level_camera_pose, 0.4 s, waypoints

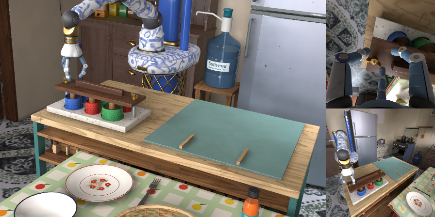R -376 557 1712, 0 100 0, 76 0 -65, 59, tips 0 -36 147, 31 18 146, -33 25 147. Base. Camera 698, 2 38 93, 100 -6 0
R406639678500600500576500435059t500500500i500500500m500500500 B500500500

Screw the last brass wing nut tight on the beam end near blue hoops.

R400639678500600501576501434057m500493499
